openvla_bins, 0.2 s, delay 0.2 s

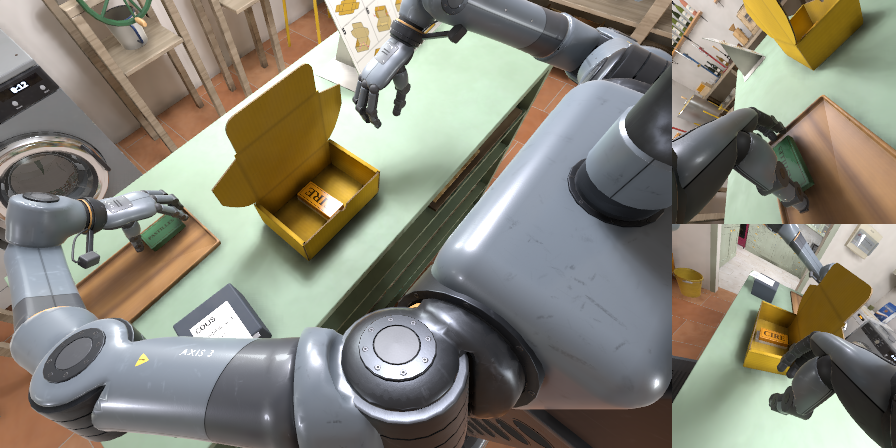R 104 -228 698, 16 59 79, -89 44 -15, 34, tips 17 21 124, 26 72 125, 6 72 125, -15 72 121. L -383 12 729, 0 42 91, -67 68 -31, 92, tips 16 7 124, 29 -101 125, 6 -101 124, -17 -101 121. Base. Camera 646, -8 -48 -87

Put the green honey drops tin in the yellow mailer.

128 128 128 128 128 128 92 128 128 128 128 128 128 128 128 128 128 128 128 128 128 128 128 128 128 243 128 128 128 128 128 128 128 128 128 128 128 128 128 128 128
